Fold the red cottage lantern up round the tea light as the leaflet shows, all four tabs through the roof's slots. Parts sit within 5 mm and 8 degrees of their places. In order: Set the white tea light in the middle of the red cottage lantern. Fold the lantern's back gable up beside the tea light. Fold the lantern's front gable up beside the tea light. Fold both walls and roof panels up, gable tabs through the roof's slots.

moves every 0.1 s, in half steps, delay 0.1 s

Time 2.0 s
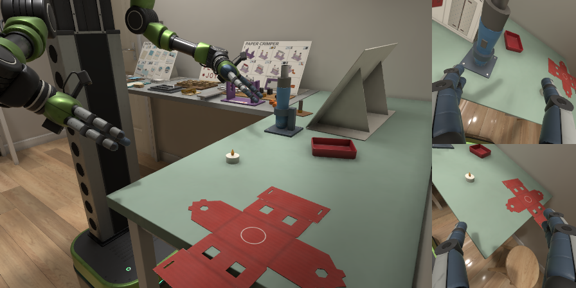C521 R451546380584554496520462410126t500425646i512574647m488574647e383486446 L529546482562556445459464416126t500575645i512426647m488426647e428485555

R499498501 L499498501
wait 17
R501498501501502501500 L494498500501500501500t500499500i500501500m500501500
R513488499506510509500 L473482487511498511500t500491500i500509500m500509500
R525476497511520517500 L449462474521496521500t500488500i500512500m500512500
R534468497514526523500 L434446464527494527500t500489500i500511500m500511500
R537466498515530524500 L428440461528492531500t500489500i500511500m500511500
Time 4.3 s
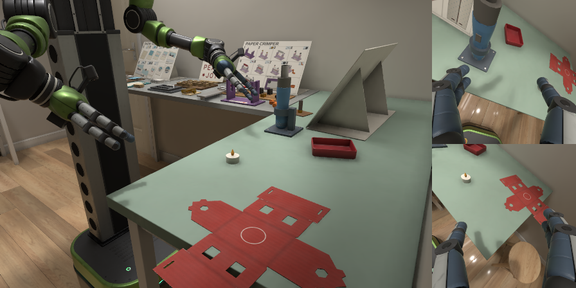C521 R454544379580560492515468407126t500425646i512574647m488574647e384486447 L523542479557566451463468413112t500565646i512436647m488436647e426484558

R537468498515530524500 L428438461528492531500t500489500i500511500m500511500
R538468496515530524500 L428440461528492531500t500489500i500511500m500511500
R538468496515530524500 L430442460528492531500t500489500i500511500m500511500
R538466496515530524500 L430444460529492533500t500489497i500511496m500511496
R537468495515530524500 L428444461529492533500t500489493i500511492m500511492
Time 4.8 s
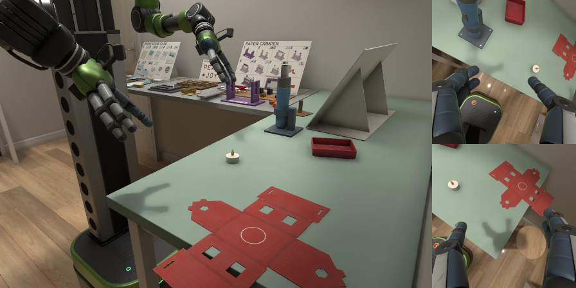C521 R462537378563576483497481402126t500425646i512574647m488574647e386486447 L506530470541586471474481405080t500549646i512452647m488452647e430484567

R537468495515528524500 L427444463529492533500t500488487i500510489m500510489
R537466495515528524500 L427444463529492533500t500495493i500505493m500505493
R537468495515530524500 L431448464528492531500t500496494i500504494m500504494
R537468495515530524500 L454464476521494521500t500498500i500502500m500502500
R537468495517530526500 L476482490511498511500t500493498i500505499m500505499
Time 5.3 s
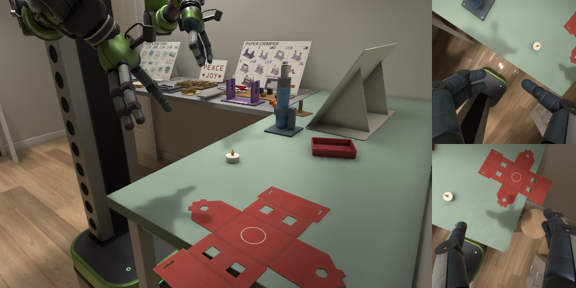C521 R471530376543588481477490403126t500425646i512574647m488574647e393484441 L490518461521598494483498402054t500537635i512465635m488465635e443487558

R538466496517530526500 Lt500499500i500501500m500501500
R538466496515530524500 Lt500496498i500503498m500503498
R538468496515528524500 Lt500494498i500505498m500505498
R538468493515528524500 Lt500493497
R538468493515530524500 Lt500504499i500497499m500497499
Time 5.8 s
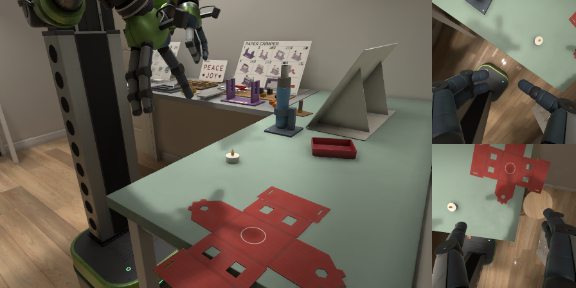C521 R478524375523596485459495409126t500425646i512574647m488574647e403480433 L489517461518598497483500401045t500531633i512469634m488469634e446487554

R538468493515530524500
R538468493515530524500
R537470495514528523500
R523478497510518516500
R508488500
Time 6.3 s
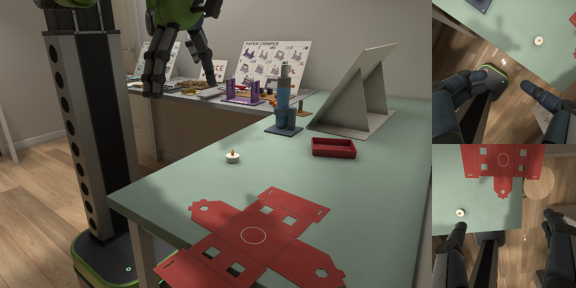C521 R487518373501600495439496421126t500425646i512574647m488574647e415471424 L489517460517598497483500401051t500534632i512466633m488466633e446487554

R500496503501502501500
hold
R499498501
hold
hold
hold
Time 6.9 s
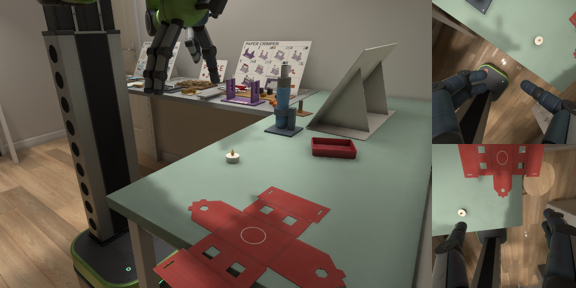C521 R488516373498600497436496423126t500425646i512574647m488574647e418469422 L489517461517598497483500401051t500535632i512466633m488466633e446487554

R497496503 L500498503
hold
hold
hold
hold
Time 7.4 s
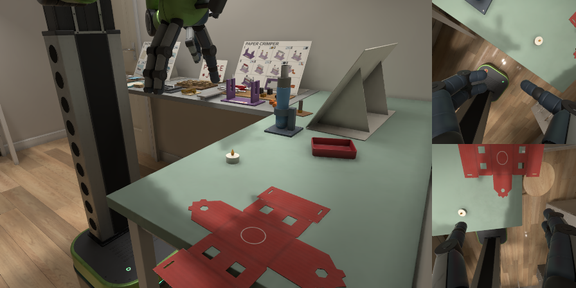C521 R488516373498600497437496423126t500425646i512574647m488574647e417469423 L489517461517598497483500401051t500535632i512466633m488466633e446487554

B503499499
B511498497
B521495494
B532492492
B541490490
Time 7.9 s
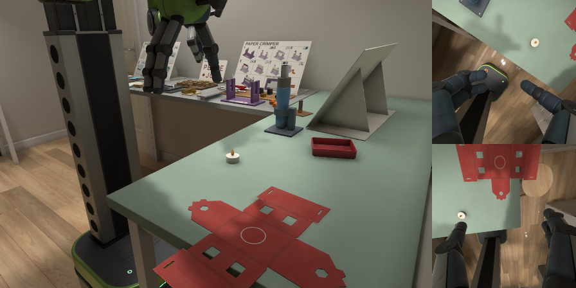C521 R489515368498600496436496424126t500425646i512574647m488574647e420469418 L491516455518598496482500402051t500535632i512466633m488466633e449487549

B546489488
L501502496 B548488487
B547488487
B543489488
B536491490
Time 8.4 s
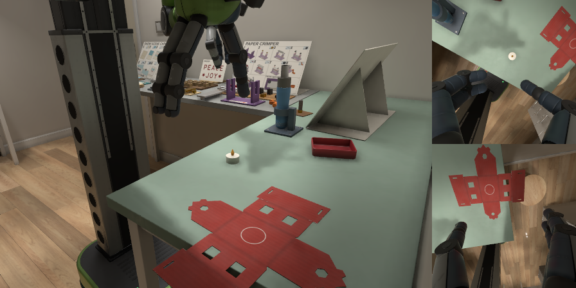C521 R498517340497600497432496427126t500425646i512574647m488574647e430469397 L505517428517598496477500403051t500535632i512466633m488466633e465487527

B528494492
B518496495
R499496507
hold
hold
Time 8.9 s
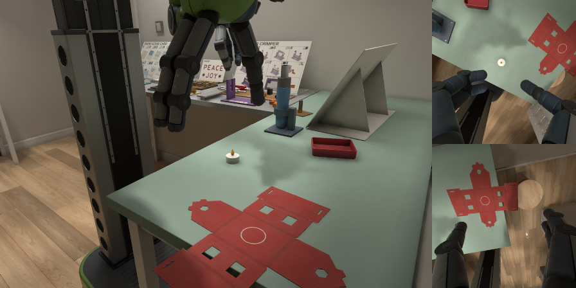C521 R501517330497600497431496428126t500425646i512574647m488574647e434470386 L509517417517598496475500403051t500535632i512466633m488466633e473487515

hold
hold
hold
hold
hold
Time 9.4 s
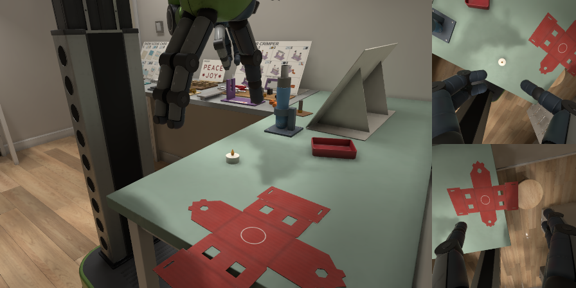C521 R501516331497600497431496428126t500425646i512574647m488574647e435469386 L509517418517598496475500403051t500535632i512466633m488466633e473487515

hold
hold
R497500503 L497502503
R500510500e503508497 L500510500e501512496
R500524500e503522497 L500524500e501526496
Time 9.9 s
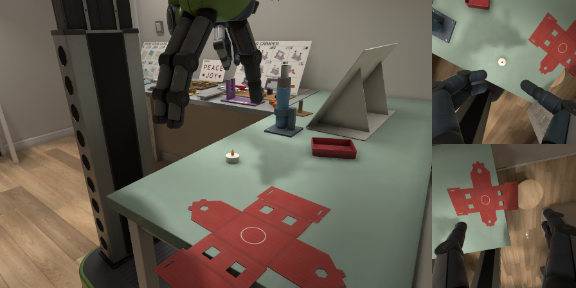C521 R501516331497600497431496428126t500425646i512574647m488574647e435469386 L508517418517598496475500403051t500535632i512466633m488466633e473487515

R500538500e503538497 L502538501e501540496
R500548503e501546498 L499548502e501548498
R499556504e501550498 L499558502e500550500
R499558504e501550498 L497558503e500550500
R497554503e501548498 L499554504e500550500
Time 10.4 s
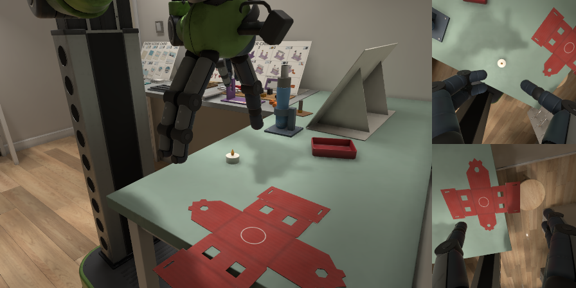C521 R501527331497600497431496428126t500425646i512574647m488574647e435478386 L509527418517598496475500403051t500535632i512466633m488466633e473496515

R499548502e501548498 L500550503e501550498
R499548502e501548498 L499548502e500550497
R499548502e501548498 L499550502e500550497
R499550502e501548498 L499550502e501550498
R499546502e503548497 L499548502e500550497
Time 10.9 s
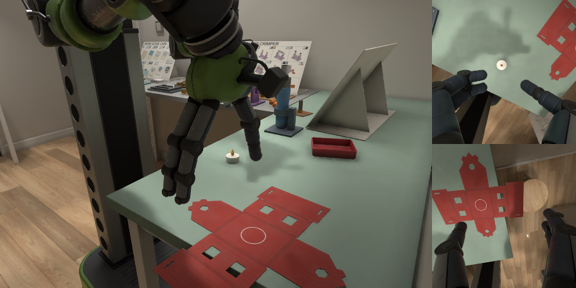C521 R501539331497600497431496428126t500425646i512574647m488574647e435489386 L509539418517598496475500403051t500535632i512466633m488466633e473507515

R499546502e503548497 L499546502e501550496
R499546502e503548497 L499546502e501550496
R499550502e501548498 L499550502e501550498
R499548502e501548498 L499548502e501550498
R500546503e501548498 L499548502e501550498
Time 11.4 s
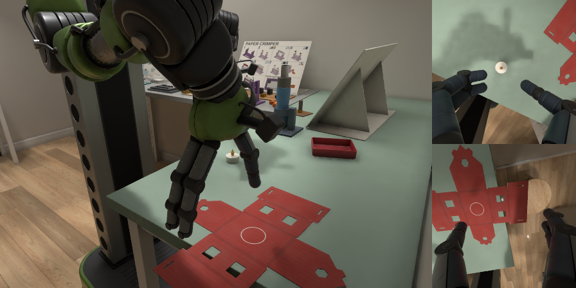C521 R501550331497600497431496428126t500425646i512574647m488574647e435500386 L509550418517598496475500403051t500535632i512466633m488466633e473518515

R500546503e501548498 L500546503e500550497
R500548503e501548498 L500548503e501550498
R499544502e501548498 L499546502e501550496
R499536502e503548497 L499538502e502550494
R499522502e503534497 L499524502e502538494
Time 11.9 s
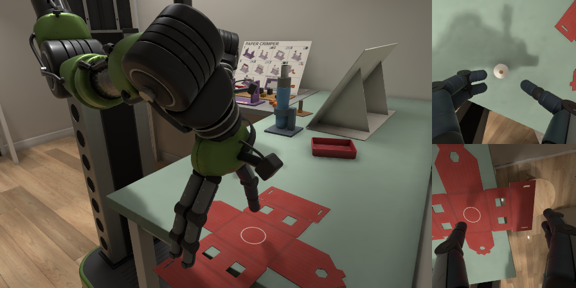C521 R501561331497600497431496428126t500425646i512574647m488574647e435511386 L509561418517598496475500403051t500535632i512466633m488466633e473530515

R499510502
hold
hold
R503500505 L505500504
R506502508 L509500505
L509500505
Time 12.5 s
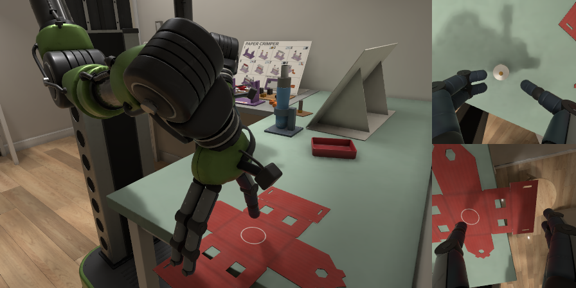C521 R501563331497600497431496428126t500425646i512574647m488574647e435516386 L509563418517598496475500403051t500535632i512466633m488466633e473534514

hold
hold
L499500502
hold
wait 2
L497538503
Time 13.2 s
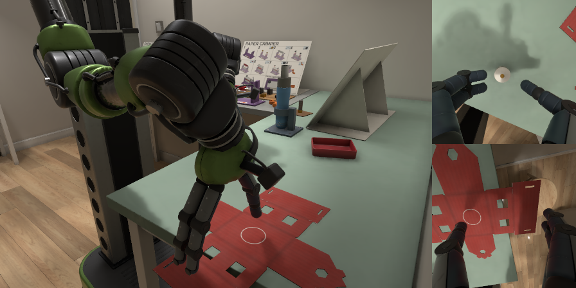C521 R502563331497600497431496428126t500425646i512574647m488574647e435516386 L510563419517598496475500403051t500535632i512466633m488466633e473534514

L495572503
L496582505502502501500
L497564503
L499536502
R499504502 Lt500496497i500504497m500504497
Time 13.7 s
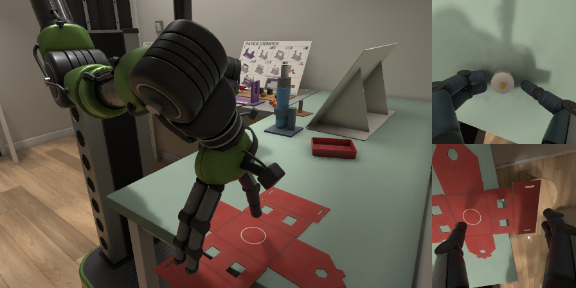C521 R502563331497600497431496428126t500425646i512574647m488574647e435516386 L510577419516599496474501403051t500535632i512466633m488466633e472534517

R495532503 Lt500488497i500512497m500513498
R492560506499500502500
R492564506 Lt500494500i500506500m500505500
R496546505 Lt500496500i500505500m500505500
R499522502 Lt500499499i500501499m500501499
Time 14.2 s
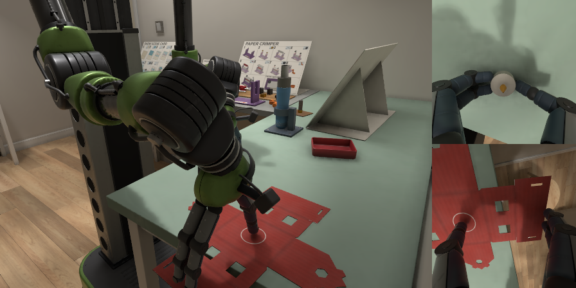C521 R501573332496600497431495428126t500425646i512574647m488574647e434517387 L510578419516599496474501403031t500524630i512476631m488476630e472534517

R497508503 Lt500496498i500503499m500502499
R499506513 Lt500495497i500503498m500503498
R498506527 L502496501
R497506553 L502484501t500495498i500505498m500504499
R494506577 L499472502t500497499i500503499m500503499
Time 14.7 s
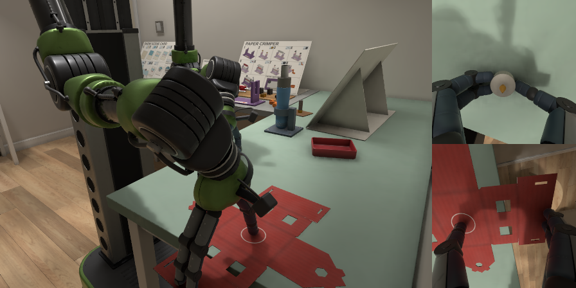C521 R501574334498600497430496428126t500424645i512574647m488574647e434518388 L510578419516599496474501403029t500523628i512477630m488477630e472534517

R493504600t500501501 L499476502
R494504614t500502501 L499486502
R493504621
R493506621
R492506613
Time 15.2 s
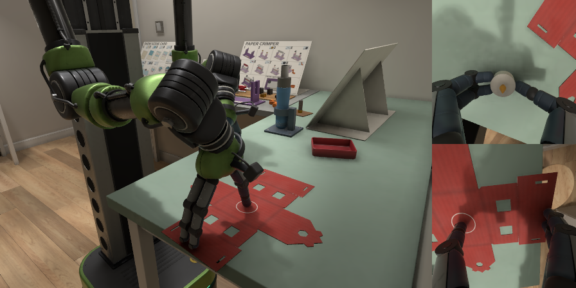C521 R500574354498600497430496428126t500425645i512574647m488574647e427526402 L510574419517599496474500403029t500523629i512477630m488477630e472534517

R493506600
R492506576
R494504553
R495490530
R495478515t500505500i500496500m500496500
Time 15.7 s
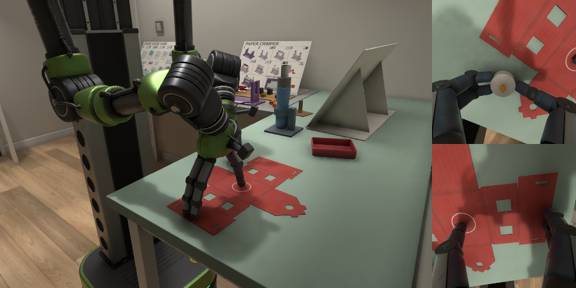C521 R499574374498600497430496428126t500425645i512574647m488574647e420531413 L510574419517599496474501403029t500523629i512477630m488477630e472534517

R494476500495488496500t500512500i500488500m500488500
R491482489492478491500t500511500
R486492483489470485500t500511499i500490499m500490499
R485496481488468484500t500511499i500490499m500490499
R485498481489466482500t500511500i500489500m500489500
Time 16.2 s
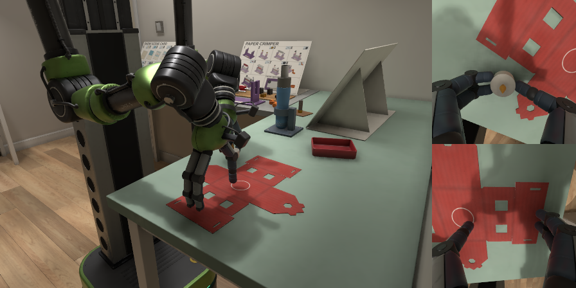C521 R498571373503600493438496421106t500438646i512561647m488561647e418531414 L510574419516599496474500403029t500523629i512477630m488477630e472534517

R486496483490466484500t500512500i500488500m500488500
R485496481490468484500t500512497i500487497m500487497
R485498481488468484500t500512493i500488493m500488493
R485498481488468484500t500513487i500487487m500487487
R486498483489470485500t500513487i500488487m500488487
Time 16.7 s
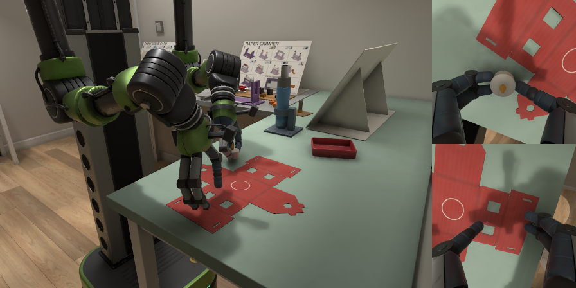C521 R495570368521597487463495407064t500458641i512540642m488540642e414532415 L510574419516599496474501403029t500523629i512477630m488477630e472534517

R489498488494480489500t500508493i500494495m500494495
R495498496497490495500t500502499i500499500m500499500
Rt500501498i500499498m500499498
Rt500502498i500497497m500497497
hold
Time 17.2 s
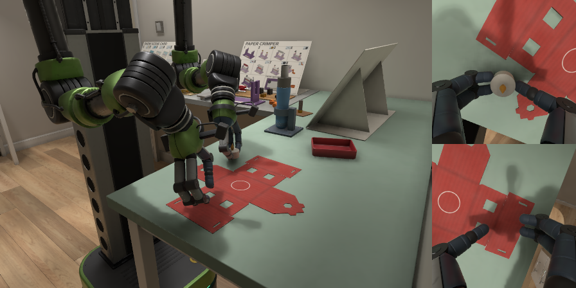C521 R494570366528595486474493404045t500468631i512531633m488531633e412533416 L510574419516599496474501403029t500523629i512477630m488477630e472534517

Rt500500499i500500499m500500499
Rt500501499i500498499m500498499 L500496494
L503488460500502500500
L506480420500506500500
Rt500501500 L508478393500508500500
L509484383500508500500
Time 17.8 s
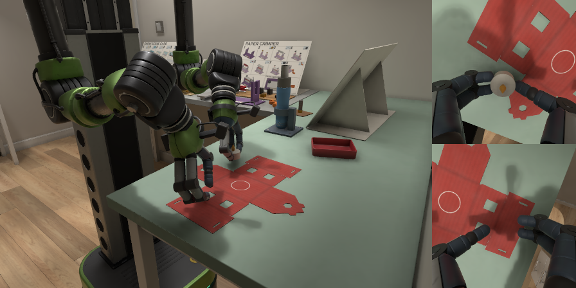C521 R494570366528595485473493404041t500470629i512528630m488528630e412533416 L510572413516599496473500404029t500523629i512477630m488477630e475534510

L509498383497508500500
L507510392497508500500i500504498
L504512429t500496499m500504499
L500506466i500505498
hold
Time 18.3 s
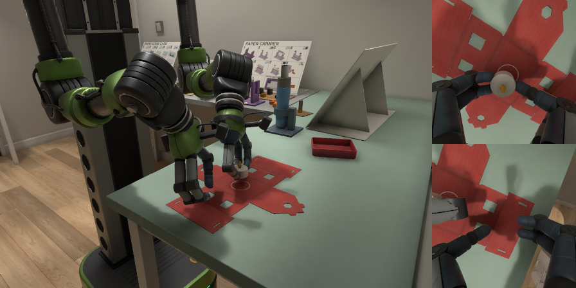C521 R494570366528595486473493404040t500471629i512528630m488528630e412533416 L512573388516599495467501405029t500523629i512477630m488477630e482532489

Li500504499m500503499
Lt500497499i500503499
hold
hold
L502512504m500502499
L503522505
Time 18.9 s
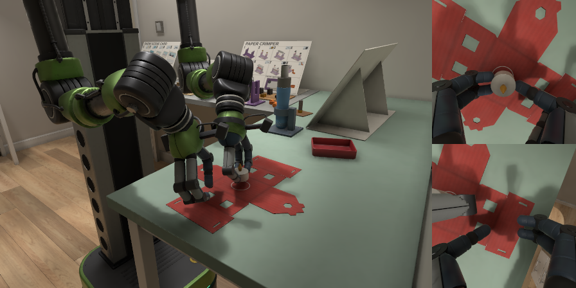C521 R494570366528595486473493404040t500471629i512528630m488528630e412533416 L512573387516599494467500406029t500524629i512477630m488478630e482532488

L502526504
L500518503
L499510502
Li500502499
Lt500499500i500501500m500501500
